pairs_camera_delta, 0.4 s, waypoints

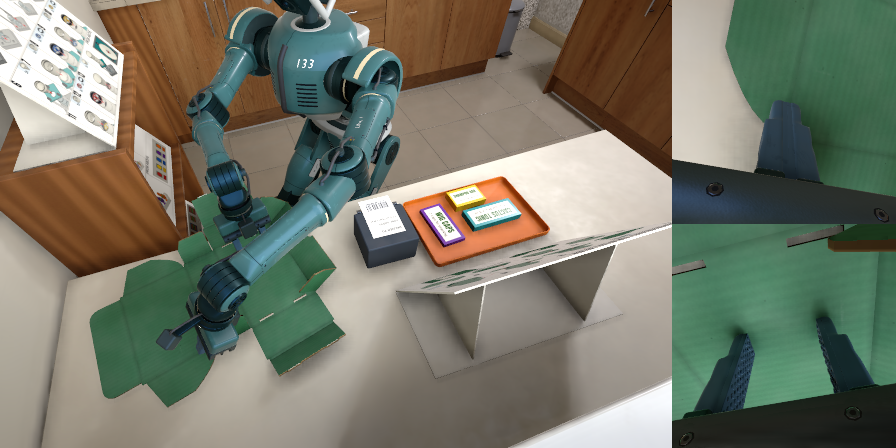R -195 61 863, 14 73 67, 84 -44 31, 50. L -255 234 690, -39 66 64, -54 -73 42, 0. Base. Camera 717, -4 -63 -78

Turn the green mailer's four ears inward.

R: position x=+1 y=+7 z=+9 rotation rx=+0.4 ry=+0.1 rz=-0.5 | L: position x=+5 y=-3 z=+4 rotation rx=+0.0 ry=+0.3 rz=+0.3 grip=+1 | base forward=+0 left=+0 turn_left=+0.0
